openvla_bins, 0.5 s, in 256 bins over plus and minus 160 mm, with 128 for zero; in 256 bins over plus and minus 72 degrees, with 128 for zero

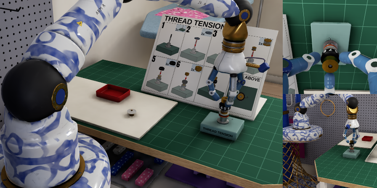R 247 13 1035, -3 90 43, -85 21 -49, 35, tips 0 -25 147, 22 13 147, -23 12 146. Base. Camera 551, 2 -91 -42

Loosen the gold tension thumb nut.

128 128 128 128 140 133 47 128 132 128 124 125 128 131 127 128 128 128 128
